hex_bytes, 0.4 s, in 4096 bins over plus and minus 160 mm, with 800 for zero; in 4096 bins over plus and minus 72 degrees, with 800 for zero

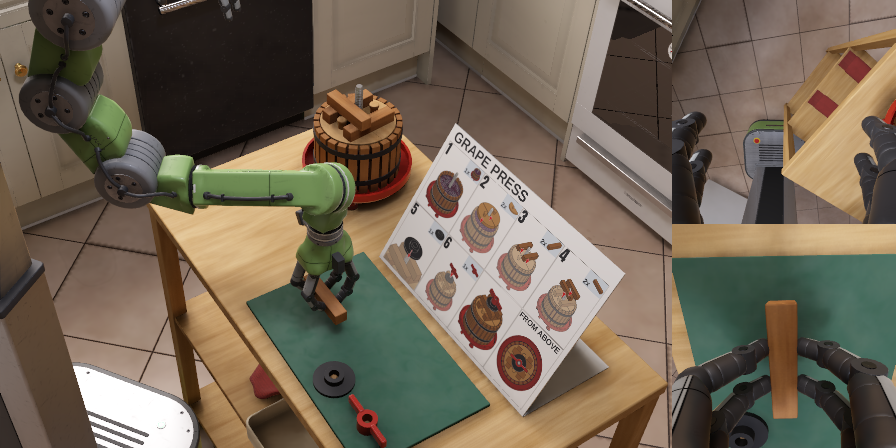R -9 1268 1096, 0 100 0, 86 0 51, 18, tips 18 -17 146, 18 16 146, -18 17 146, -18 -17 146. L -267 1045 1676, 0 100 0, 92 0 -38, 126, tips 18 74 147, 18 -74 147, -18 -74 147, -18 74 147. Base. Camera 1328, 1 71 71, 100 -1 0

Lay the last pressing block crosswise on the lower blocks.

AA2A474798007FA7DAF91800800800800800800800800800800800800800800800800800800000800800800800800800800800800800800800800800800
